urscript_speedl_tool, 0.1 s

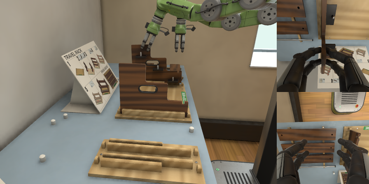R 261 252 1355, 0 100 0, -13 0 -99, 82, tips 18 -49 147, 18 49 147, -18 49 147, -18 -49 147. L 41 224 1213, -38 92 3, -13 -2 -99, 4, tips 18 11 145, 18 -9 144, -18 -8 144, -18 11 144. Base. Camera 458, 0 38 93, 100 0 0

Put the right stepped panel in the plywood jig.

speedl(in_tool([0.000, 0.000, 0.000, 0.00, 0.00, 0.00]), a=5) # right
rq_move(89) # right
set_thumb([0.000, 0.000, 0.000]) # right
set_index([0.000, 0.000, 0.000]) # right
set_middle([0.000, 0.000, 0.000]) # right
set_ring([0.000, 0.000, 0.000]) # right
speedl(in_tool([0.027, 0.003, 0.022, -0.02, -0.07, 0.01]), a=5) # left
rq_move(255) # left
set_thumb([0.000, 0.000, 0.000]) # left
set_index([0.000, 0.000, 0.000]) # left
set_middle([0.000, 0.000, 0.000]) # left
set_ring([0.000, 0.000, 0.000]) # left
set_base([0.000, 0.000, 0.00])
